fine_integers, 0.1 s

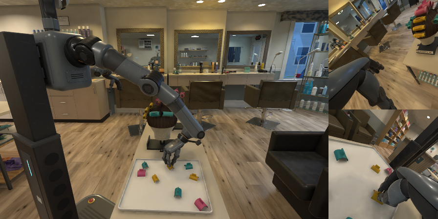R 259 -512 32, -12 9 -99, -79 60 14, 2, tips 17 37 124, 24 55 125, 6 56 125, -13 40 67. L 506 128 332, 0 0 -100, -100 0 0, 96, tips 17 13 122, 29 -106 123, 6 -107 125, -18 -107 121. Base. Camera -381 -857 568, 82 49 -30, 51 -86 -1
25927,-51220,3220,13606,-27520,-1995,168,1680,3734,12407,2414,5457,12544,560,5647,12495,-1308,3995,6681,50615,12832,33236,-22216,22213,5,9600,1686,1264,12196,2906,-10597,12349,560,-10689,12459,-1799,-10703,12099,0,0,0

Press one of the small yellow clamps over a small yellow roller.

25941,-51218,3206,13607,-27518,-1992,0,1727,4418,12148,2413,5200,12329,560,5447,12346,-1327,4023,6649,50622,12837,33232,-22216,22213,2,9600,1683,1260,12197,2905,-10594,12350,560,-10686,12460,-1800,-10704,12098,-2,0,-2
